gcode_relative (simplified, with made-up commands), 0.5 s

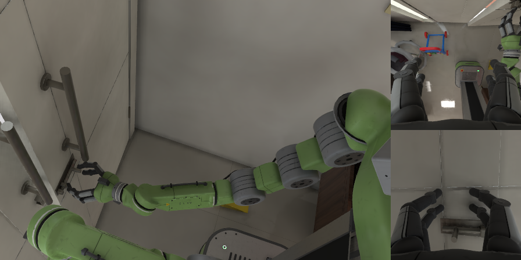R 738 -28 783, 94 -8 -34, 8 100 0, 51, tips 18 -34 147, 18 34 147, -18 36 147, -18 -34 147. L 592 232 1012, 0 0 -100, 0 -100 0, 126, tips 18 74 147, 18 -74 147, -18 -74 147, -18 74 147. Camera 409 356 1939, 2 -52 -85, -95 -29 15

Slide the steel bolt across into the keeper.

T1 G91 G1 X33.5 Y1.4 Z-0.7 A0.0 B0.0 C0.0 S51.6
T1 M100 (middle) 0.0 -2.4 -0.8
T2 G91 G1 X0.4 Y0.1 Z-0.2
